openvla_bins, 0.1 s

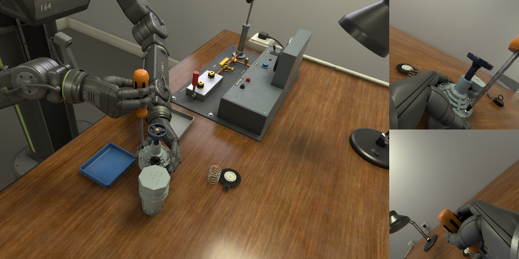R -93 -79 550, 84 -17 51, 50 59 -63, 11, tips 13 28 103, 20 51 104, 5 52 105, -8 37 48, -18 35 43. L -95 73 646, -43 77 -47, -90 -36 24, 72, tips 12 1 105, 18 -87 105, 3 -79 107, -11 -77 103, -23 -77 90. Camera 566, 12 -73 -67

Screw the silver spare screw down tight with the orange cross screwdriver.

128 129 128 126 141 140 0 128 128 128 128 128 128 128 128 128 128 128 128 128 128 128 128 128 128 128 128 128 180 128 128 128 128 128 128 128 128 128 128 128 128 128 128 128
